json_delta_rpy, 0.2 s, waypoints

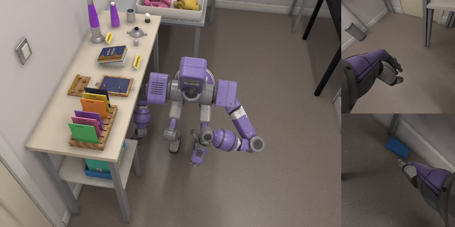R 151 -380 89, -1 26 -97, 2 -97 -26, 30, tips 56 104 74, 27 144 97, 4 154 102, -18 145 98. L 426 65 484, -22 -4 -97, -95 23 21, 13, tips 15 -33 125, 24 -61 126, 6 -60 125, -10 -40 66. Base. Camera 1356 41 2012, -64 -8 -77, -15 99 2

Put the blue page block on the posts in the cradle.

{"right": {"position": {"x": 15.4, "y": -35.7, "z": -9.8}, "rotation": {"roll": 2.6, "pitch": 0.5, "yaw": 0.5}, "thumb": {"thumb_x": -0.1, "thumb_y": 0.3, "thumb_z": 0.1}, "index": {"index_x": 0.1, "index_y": 0.1, "index_z": -0.1}, "ring": {"ring_x": 0.1, "ring_y": 0.1, "ring_z": -0.1}}, "left": {"position": {"x": 0.1, "y": 0.0, "z": -0.1}, "grip": 0.14, "thumb": {"thumb_x": 0.1, "thumb_y": 0.0, "thumb_z": 0.0}, "index": {"index_x": 0.2, "index_y": 0.0, "index_z": 0.5}, "ring": {"ring_x": 0.0, "ring_y": 0.2, "ring_z": 0.4}}, "base": {"forward": 0.1, "left": 0.2, "turn_left": 0.0}}
